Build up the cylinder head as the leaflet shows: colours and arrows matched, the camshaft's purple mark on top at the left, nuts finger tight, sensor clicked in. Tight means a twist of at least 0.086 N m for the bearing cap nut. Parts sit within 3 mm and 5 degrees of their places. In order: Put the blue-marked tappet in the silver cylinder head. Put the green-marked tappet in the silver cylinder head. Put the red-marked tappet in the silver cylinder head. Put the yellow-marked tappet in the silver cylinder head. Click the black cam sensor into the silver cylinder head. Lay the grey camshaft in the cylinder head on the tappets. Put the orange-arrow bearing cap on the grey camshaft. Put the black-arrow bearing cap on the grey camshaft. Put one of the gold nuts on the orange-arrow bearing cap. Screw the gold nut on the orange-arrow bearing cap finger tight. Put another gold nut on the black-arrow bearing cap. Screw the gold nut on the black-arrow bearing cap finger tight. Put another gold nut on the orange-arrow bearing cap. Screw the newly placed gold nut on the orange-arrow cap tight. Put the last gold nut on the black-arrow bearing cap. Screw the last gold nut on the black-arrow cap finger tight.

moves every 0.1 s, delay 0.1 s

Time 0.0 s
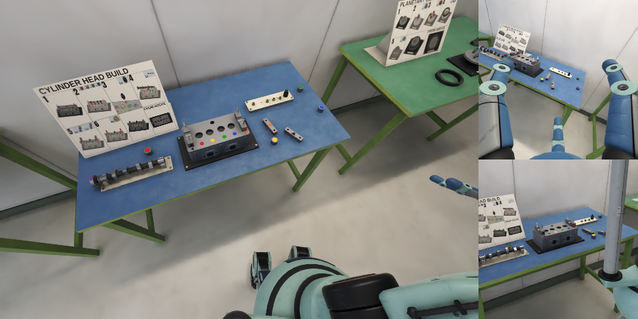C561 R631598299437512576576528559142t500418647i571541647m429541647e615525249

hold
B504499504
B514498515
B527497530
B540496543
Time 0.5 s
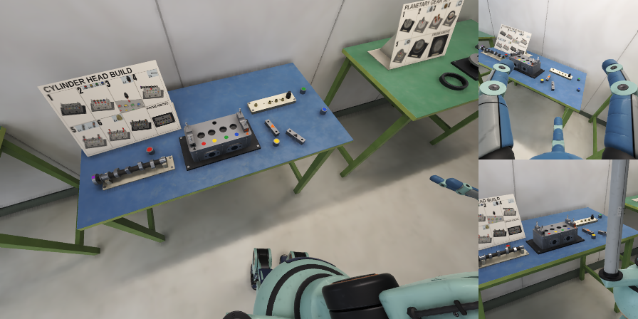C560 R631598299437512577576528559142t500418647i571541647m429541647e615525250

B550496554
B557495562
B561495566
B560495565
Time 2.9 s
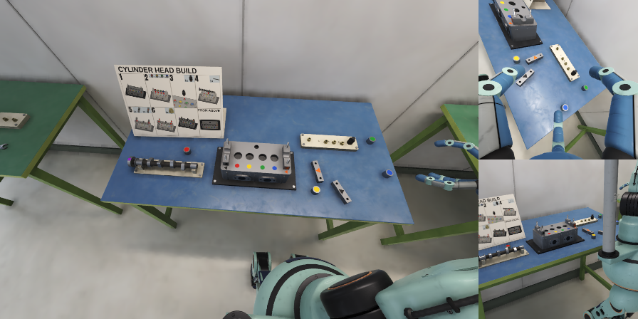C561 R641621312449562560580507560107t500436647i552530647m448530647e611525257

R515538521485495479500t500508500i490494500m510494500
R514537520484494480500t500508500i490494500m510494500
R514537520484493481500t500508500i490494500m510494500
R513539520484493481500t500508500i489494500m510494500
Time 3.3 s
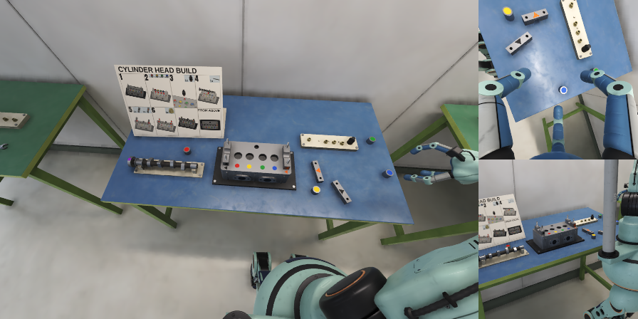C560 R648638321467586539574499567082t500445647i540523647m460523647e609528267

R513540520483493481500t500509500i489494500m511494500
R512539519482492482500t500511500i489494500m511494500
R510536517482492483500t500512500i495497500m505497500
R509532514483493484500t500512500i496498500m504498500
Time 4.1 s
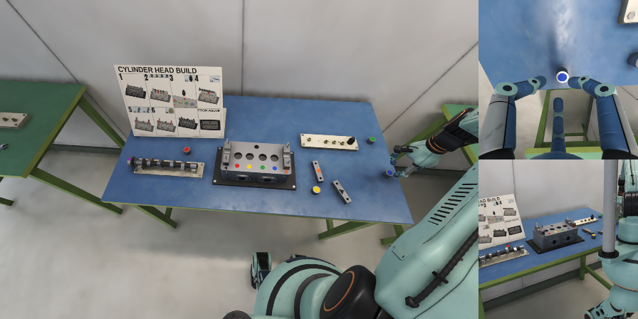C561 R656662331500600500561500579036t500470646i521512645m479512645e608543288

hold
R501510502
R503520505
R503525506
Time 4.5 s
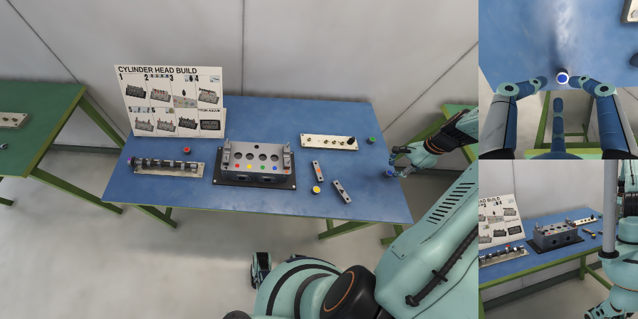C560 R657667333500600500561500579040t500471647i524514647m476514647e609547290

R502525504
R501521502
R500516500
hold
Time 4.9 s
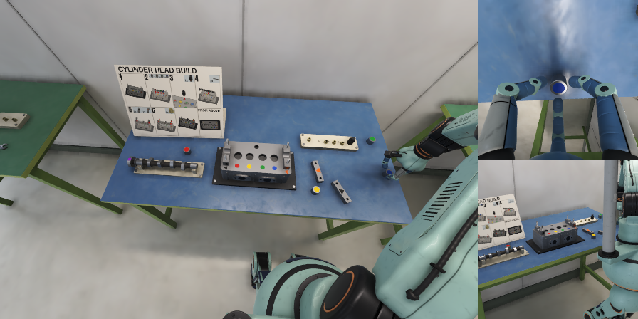C561 R658675334500600500561501579040t500471647i524514647m476514647e611552292

R500502500
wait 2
Rt500505500i495497500m505497500
hold
Rt500506500i495497500m505497500
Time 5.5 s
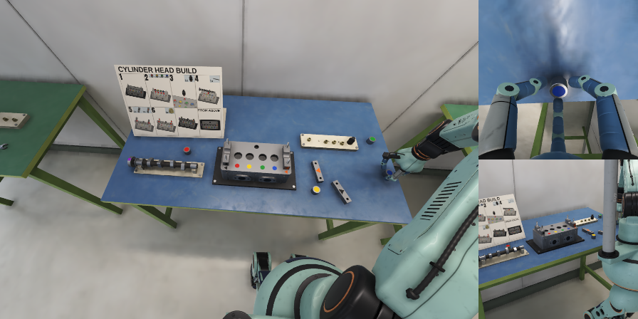C561 R658677334500600500561500579035t500474647i522513647m478513647e612553292

Rt500506500i495497500m505497500
Rt500505500i495497500m505497500
Rt500501499i498499499m502499499
Rt500504498i494497497m506497497
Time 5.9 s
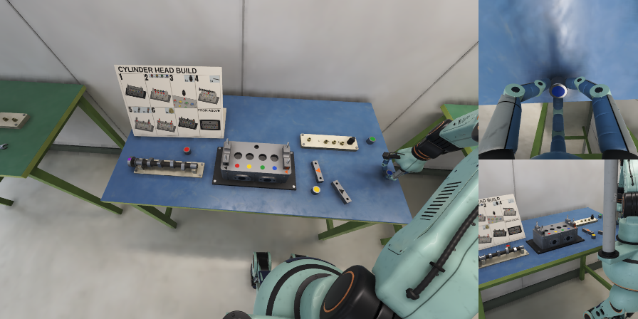C561 R658677334500600500561500579027t500478647i519511647m481511647e612553292

Rt500508496i490494494m510495494
R499498500t500510496i488493494m512493494
R493488501500497500500
R485477501500494500500m511494495
R472471502500491500500
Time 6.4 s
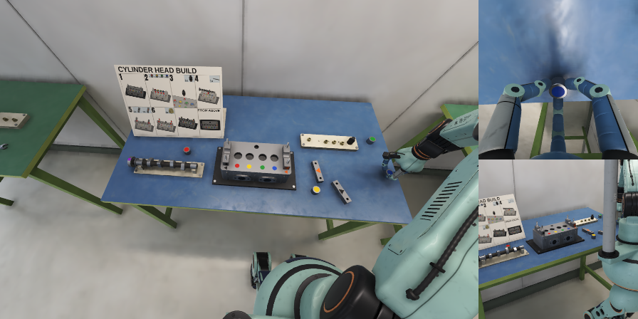C561 R655673334500600500559500581025t500479646i518510647m482510646e609549291

R461471503500490500500
R456472504500489500500
R454473504500488500500
R454474503499488501500
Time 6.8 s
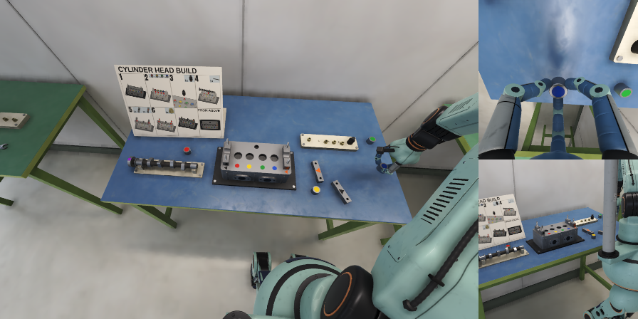C561 R639661335501600501545499589025t500480646i518510647m482510646e596535289

R453474503499488501500
R453476504500488501500
R453476504500488501500
R452476504500489501500
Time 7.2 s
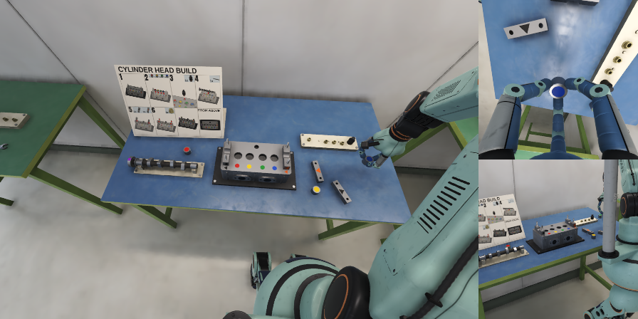C561 R618650336500600500528499596025t500480646i518510647m482510646e583525285

R452478504499489500500
R451479503499488500500
R451480503500488501500
R452481504500488501500
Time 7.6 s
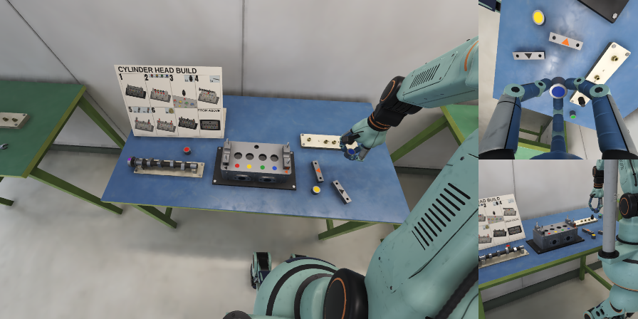C561 R596640338501600500511500599025t500480646i518510647m482510646e571517279

R450482504500488501500
R449484504499488501500
R449486504499489501500
R449489505500489501500
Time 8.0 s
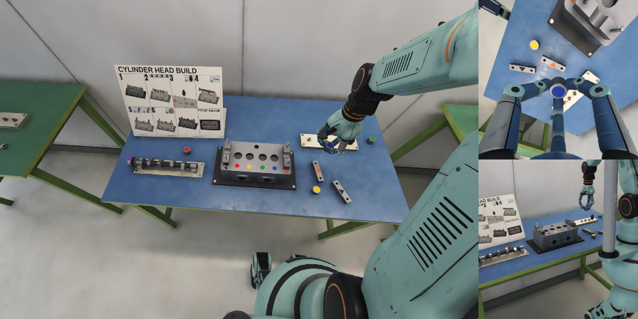C561 R577634339501600500495500600025t500480646i518510647m482510646e564514275

R448494505500488501500
R447500504500488501500
R450508504500489501500
R457522504500488501500
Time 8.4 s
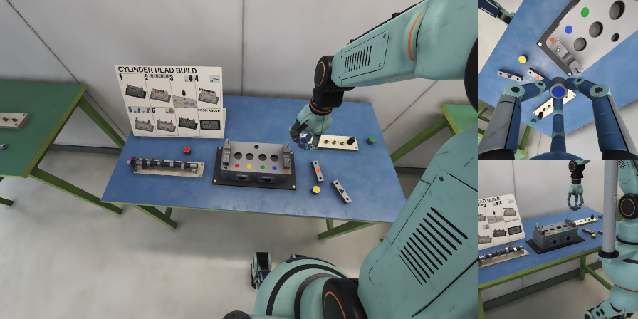C561 R551631341501600500475500597025t500480646i518510647m482510646e555514275

R466533503500488501500
R480536502500490501500
R492531500500492501500
R498519499
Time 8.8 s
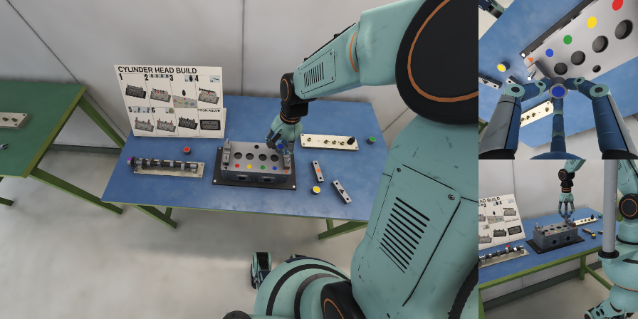C561 R539645342500600500460501592025t500480646i518510647m482510646e550520284

hold
hold
hold
R498507499499499500500
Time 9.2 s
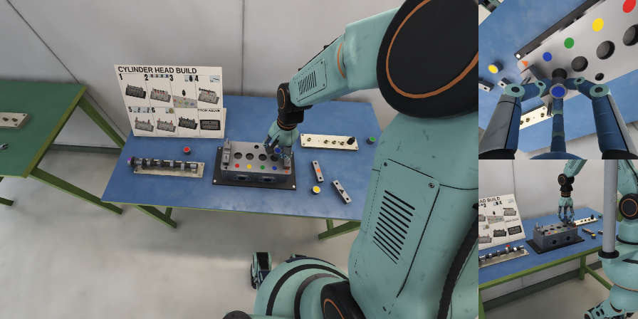C561 R539648342500600500458500591025t500480646i518510647m482510646e550521285

R495514497
R496513498499500500500
R499509499
R500509500
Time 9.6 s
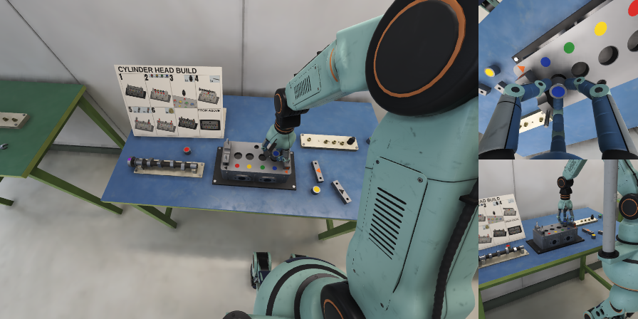C561 R537652341500600498457502590025t500480646i518510647m482510646e549523289

R500510499
R500507500
Ri488495494m510493495
hold
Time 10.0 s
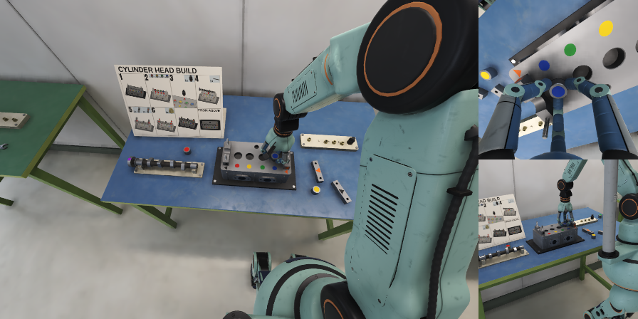C561 R537656341500600498457502590025t500479646i518510646m483510646e549525290

hold
R500501500t500504498i494497498m505497498
Rt500499500i500499500m501500500
Rt500498500i502501500m498501500
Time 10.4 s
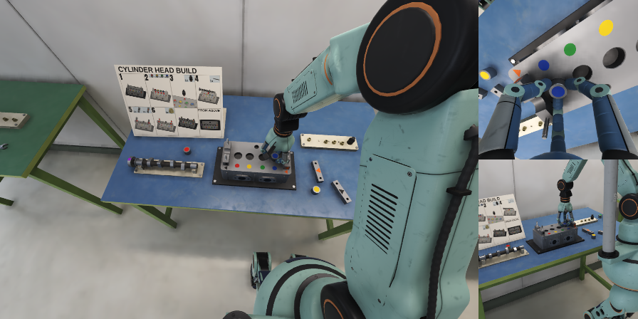C561 R537656341500600498457501590025t500479646i518510646m482510646e549525290

R500498500t500496500i504502500m496502500
R500486501500501500500t500494500i506504500m493504500
R501471504500502500500
R503460508500503500500
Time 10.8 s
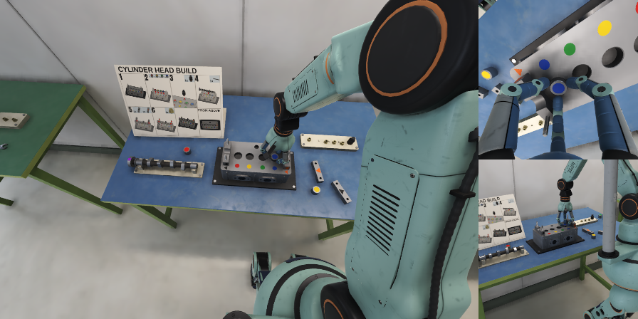C561 R537653341500600499458501591034t500474647i522512647m478512646e549523288

R507455512500503500500m499501500
R514454518500504500500
R521458522499504499500
R528465525499504499500
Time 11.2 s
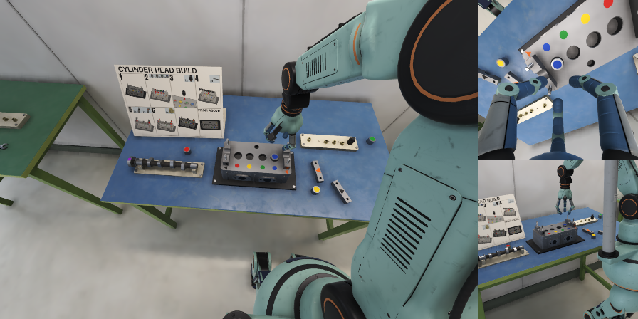C560 R542632348500600499463501593041t500471647i525514647m475514646e553517280

R534472526500504500500
R540480526500504500500
R544486526500504500500
R545492524501504499500
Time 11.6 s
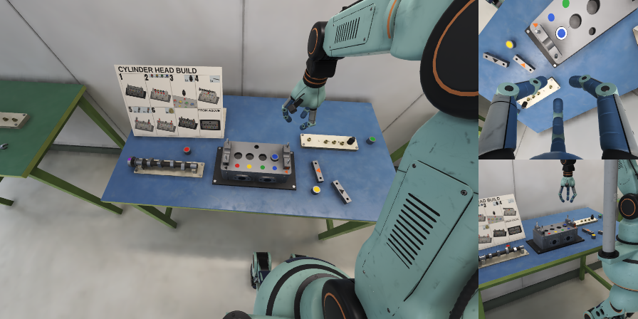C560 R557621359500600499469501595041t500471647i525514647m475514646e559519284

R547497523501504499500
R549502521500504499500
R549505520500505500500
R549508518501504500500
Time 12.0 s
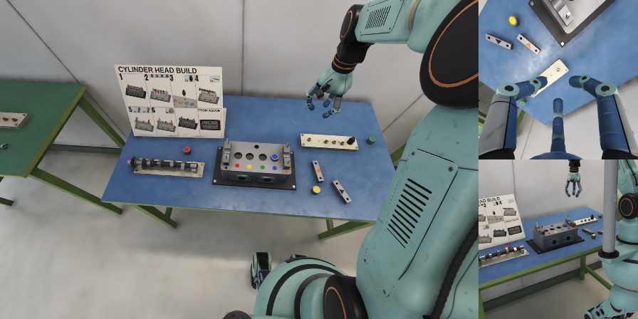C561 R578620369500600499475501597041t500471647i525514647m475514646e567526291

R549511515501504499500
R548514513501504499500
R549517513501504499500
R549519511501504499500
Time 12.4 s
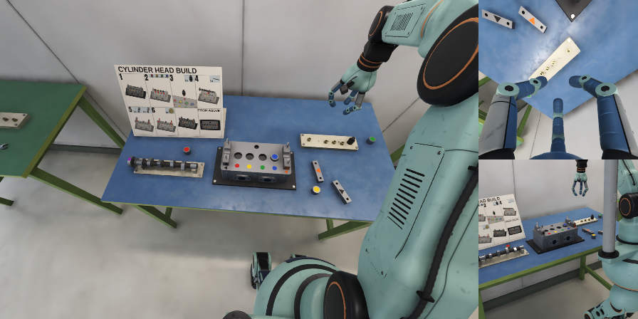C560 R600625375500600499481501598041t500471647i525514647m475514646e577535299

R548520509501504499500
R547522507501504499500
R546525506501505500500
R545527504501504500500
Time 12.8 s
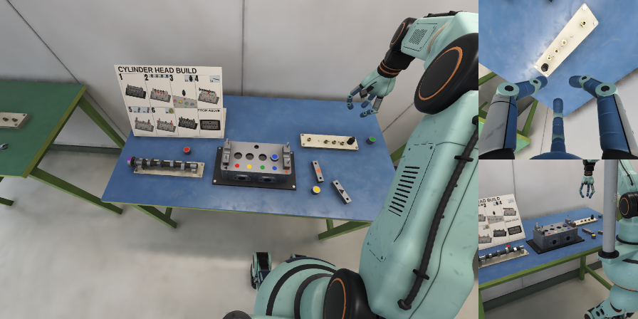C561 R621634379500600500487500599041t500471647i525514647m475514646e588548304

R544529502501504499500
R541531500501504499500
R540534498500504499500
R536537496500504499500
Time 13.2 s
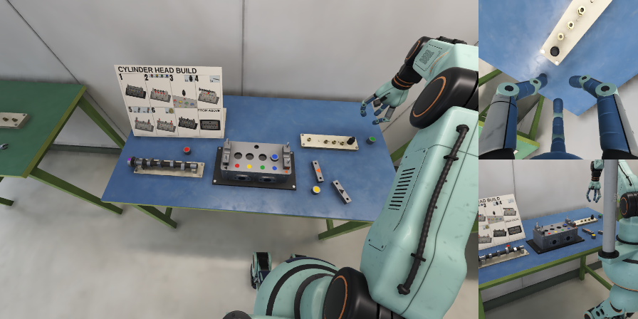C561 R640647380500600500493500600041t500471647i525514647m475514646e599564307

R532541493501504499500
R523539492501504500500
R514533492501504500500
R506519496
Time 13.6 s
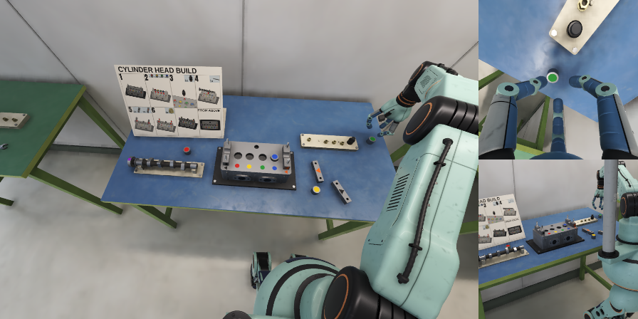C561 R652664377500600500499500600041t500471647i525514647m475514646e606577307

R501507498
hold
hold
R503511500
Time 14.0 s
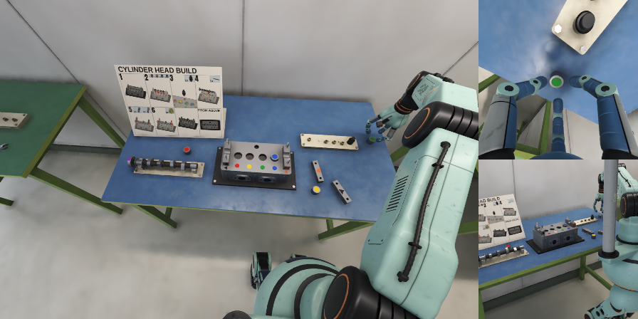C561 R653667376500600501500499600041t500471647i525514647m475514646e606577307

R505521499501501499500
R504522499
R501518500
R500510500
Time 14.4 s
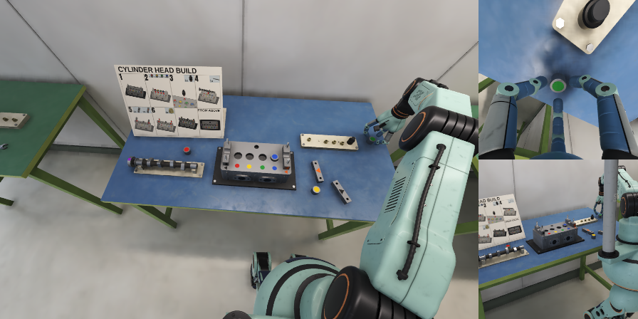C561 R654674376501600502501498600041t500471647i525514647m475514646e607581308

hold
R500500500
hold
Rt500505500i496498500m504498500
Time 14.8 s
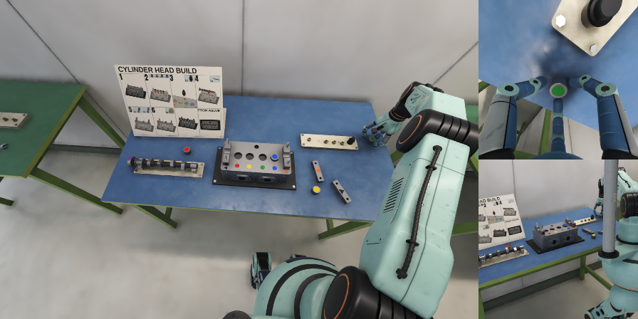C561 R654676376501600502501498600041t500471647i525514647m475514646e607583308

hold
Rt500505500i496498500m504498500
Rt500505500i495498500m504498500
Rt500505500i496498500m504498500
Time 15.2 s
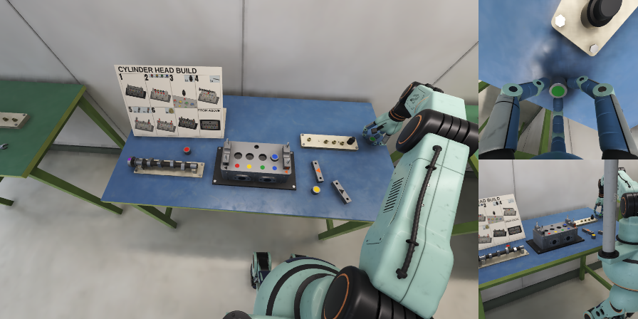C561 R654676376501600502501498600032t500477647i521512647m479512646e607583308

Rt500505500i496497500m504498500
Rt500502499i498499499m501499499
Rt500504497i494497497m505497497
Rt500508496i490494495m509494495
Rt500509496i489493494m511494495
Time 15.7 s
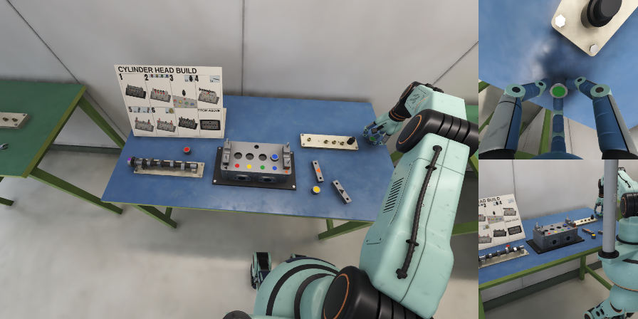C561 R654676376501600502501498600027t500480647i518511647m481511646e607583308

R500497499500499500500
R498486496500497500500
R493474492500496500500i490494496
R481468486500494500500
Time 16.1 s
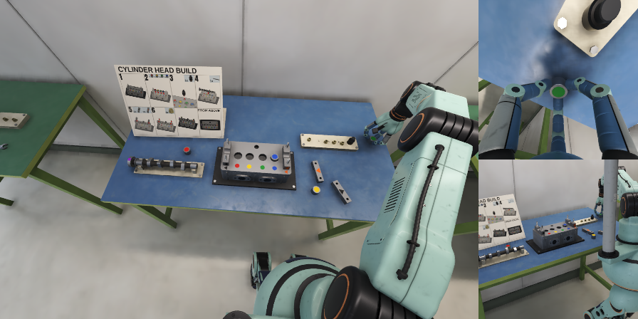C561 R653674375501600502499498600025t500480646i518510646m482511646e607580307

R469468480499492500500
R461470477499491500500
R458473479499491501500
R457476480499491501500
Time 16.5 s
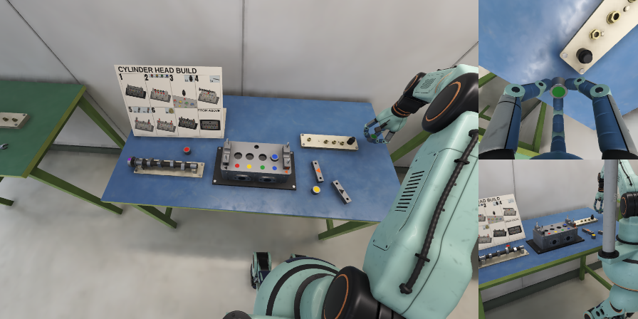C561 R642661367502600502488498599025t500480646i518510646m482511646e599556303

R456478481499491501500
R454479482499491501500
R453480483499491501500
R452482484499491500500
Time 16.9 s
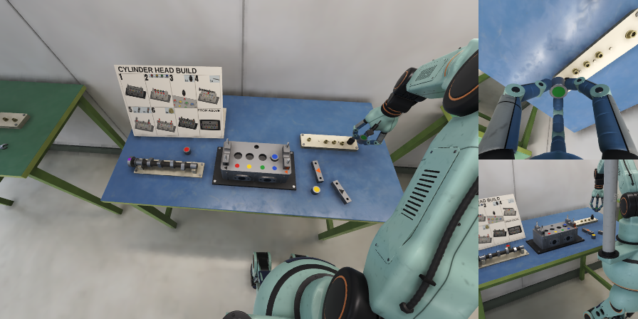C561 R622651359501600502475498597025t500480646i518510646m482511646e588537296

R452483485499491500500
R451484486499491501500
R450485486500491501500
R450486487500491501500
